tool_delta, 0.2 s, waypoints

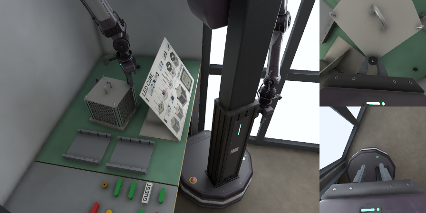R 492 1132 948, 0 100 0, 38 0 -93, 40. L -199 734 884, 0 100 0, -40 0 92, 24. Base. Camera 1724, -6 72 69, 100 8 0

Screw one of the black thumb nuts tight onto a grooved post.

R500500500500500500500 L502500501500500499510 B500500500
